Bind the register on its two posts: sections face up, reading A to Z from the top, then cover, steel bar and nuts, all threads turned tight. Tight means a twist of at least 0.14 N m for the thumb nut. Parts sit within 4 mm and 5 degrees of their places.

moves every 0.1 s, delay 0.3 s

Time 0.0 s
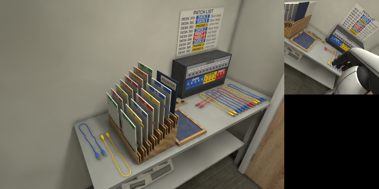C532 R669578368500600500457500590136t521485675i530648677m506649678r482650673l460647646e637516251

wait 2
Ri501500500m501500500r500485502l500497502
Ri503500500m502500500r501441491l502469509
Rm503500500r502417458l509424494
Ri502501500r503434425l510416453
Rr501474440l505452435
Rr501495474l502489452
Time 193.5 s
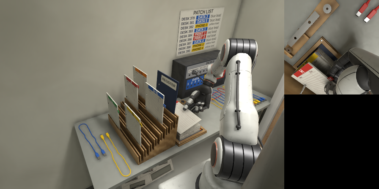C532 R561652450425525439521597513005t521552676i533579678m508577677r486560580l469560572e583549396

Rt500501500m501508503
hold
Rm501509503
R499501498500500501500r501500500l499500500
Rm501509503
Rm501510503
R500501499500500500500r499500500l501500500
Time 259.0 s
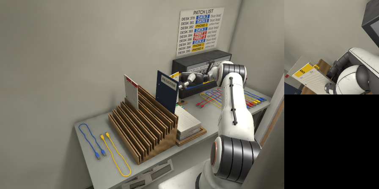C532 R552627478432517429430512570000t521555676i533576678m509577677r486557592l470556583e590578409

R514507483479506480500r499501496l500501497
R513510483478506480500i497487495r499501496l500501497
R512512483479506480500
R510514482479506480500r500501496l500501497
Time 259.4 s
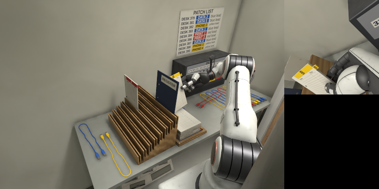C532 R558627473429516431444547568000t521556676i533576678m509576677r486557586l470557578e592567404

R509515481478505480500
R509516481478505480500
R509516481479505480500r500502498l500501499
R509516481479505481500
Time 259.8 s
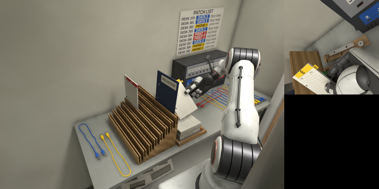C532 R564633466426515434470580552000t521556676i533576678m509576677r486558582l469558574e591559400

R508516482479505482500
R507513485483504484500
R504509489488502489500
R501504494493501494500
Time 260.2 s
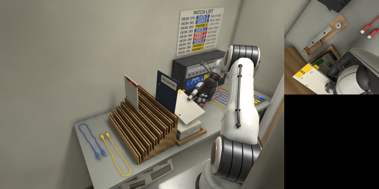C532 R568641458424516437501597523000t521556676i533576678m509576677r486560580l469559573e589556398

hold
hold
hold
R500499498500499500500
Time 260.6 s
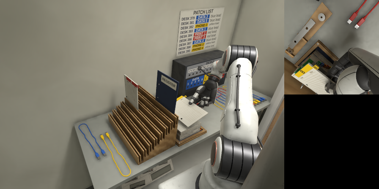C532 R570645455424518438517598508000t521556676i533576678m509576677r486560580l469559573e588556399

R499498498
R497492497498501503500
R493487494497503505500
R486489490
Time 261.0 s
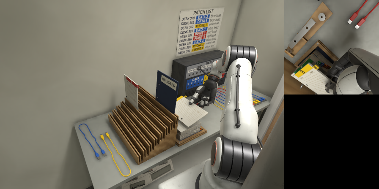C532 R570645455424518437517598508000t521556676i533576678m509576677r486560580l469559573e587556399

R479492488500501499500
R482499490
R490506493
R496510496500500499500
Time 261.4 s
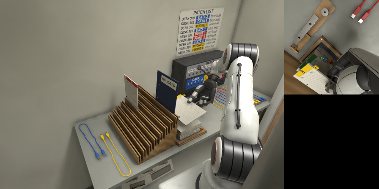C532 R565641452422513439513599505000t521556676i533576678m509576677r486560580l469559573e587554398

R498509498501500499500
R499506499502500497500
R500504499502500496500
R499502499502500497500
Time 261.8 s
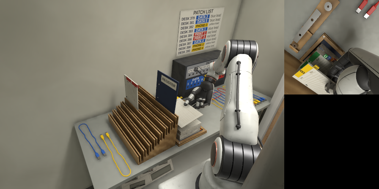C532 R561644450422515439515599505000t521556676i533576678m509576677r486560580l469559573e584550396

hold
hold
hold
hold
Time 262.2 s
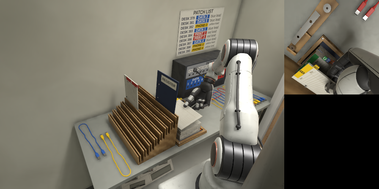C532 R561646450423520440519598508000t521556676i533576678m509577677r486560580l469559573e583549395

hold
R499498497
R498498496
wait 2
R497500497
R497501496t503519493i498489496m499491496
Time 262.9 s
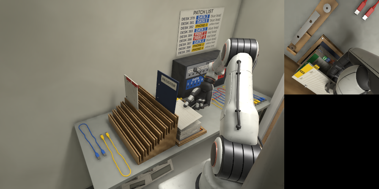C532 R561646450423520440519598508000t521556676i533576678m509577677r486560580l469559573e583549395

Rt501507498i499496499m500497499
Rt500499500i500501500m500501500
Rt500499500i500501500m500501500
Rt500499500i500502500m500502500
Rt500498500i500502500m500503500
Rt500497499i500503499m500504500
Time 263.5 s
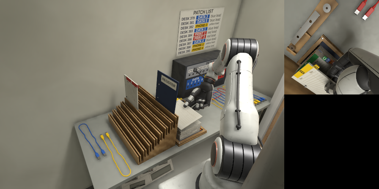C532 R561646450423520440519598508002t521554676i533577678m509577677r486560580l469559573e583549395

Rm500505501
Rt500499500m500505501
Rt500501500m500505501
Ri500500501m500506502
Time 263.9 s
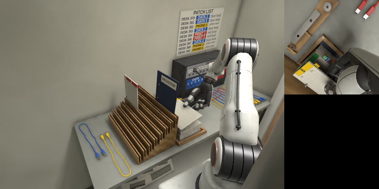C532 R561646449423520440519598508006t521552676i533579678m508578676r486560580l469559573e583548395

Rt500501500
Rm501507502
Rm501507502
hold
